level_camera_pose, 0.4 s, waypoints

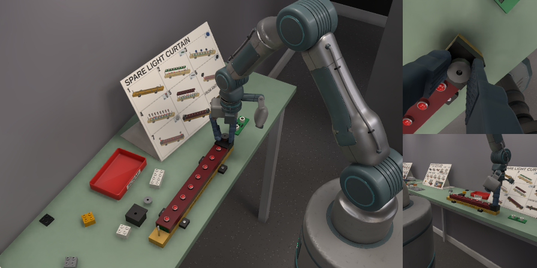R 87 1208 1177, 0 100 -1, 100 0 -8, 24. Base. Camera 1276, 0 71 70, 100 0 0
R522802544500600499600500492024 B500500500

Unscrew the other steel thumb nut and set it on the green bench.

R522802545500600500594500533000 B501500500
